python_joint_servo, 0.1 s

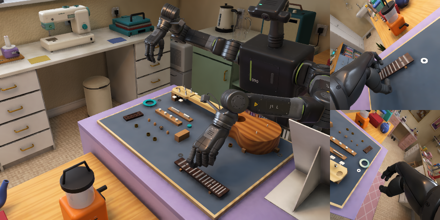R joints 125 82 -76 114 -91 92 -148, 424 -386 180, 0 0 -100, 100 0 0, 20, tips 15 29 125, 24 64 126, 6 64 125, -10 40 66, -21 39 60. L joints 106 30 -84 68 69 -71 39, 695 190 62, -1 0 -100, -100 1 1, 30, tips 16 -16 107, 16 -78 107, 6 -43 74, -10 -40 66, -21 -39 60. Torso joints 165. Base. Camera 1246 668 686, -55 -66 -51, -77 64 -1
right.servo_j([2.178, 1.423, -1.335, 1.993, -1.592, 1.599, -2.580])
right.gripper.move(0.020)
right.move_thumb(0.015, 0.029, 0.125)
right.move_index(0.024, 0.064, 0.126)
right.move_middle(0.006, 0.064, 0.125)
right.move_ring(-0.010, 0.040, 0.066)
right.move_little(-0.021, 0.039, 0.060)
left.servo_j([1.845, 0.532, -1.467, 1.181, 1.196, -1.235, 0.682])
left.gripper.move(0.030)
left.move_thumb(0.016, -0.016, 0.107)
left.move_index(0.016, -0.078, 0.107)
left.move_middle(0.006, -0.043, 0.074)
left.move_ring(-0.010, -0.040, 0.066)
left.move_little(-0.021, -0.039, 0.060)
torso.move(0.165)
base.move(0.000, 0.000, 0.000)

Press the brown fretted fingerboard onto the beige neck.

right.servo_j([2.178, 1.424, -1.334, 1.994, -1.591, 1.600, -2.580])
right.move_little(-0.021, 0.039, 0.059)
left.servo_j([1.822, 0.502, -1.461, 1.087, 1.190, -1.191, 0.627])
left.move_index(0.016, -0.078, 0.108)
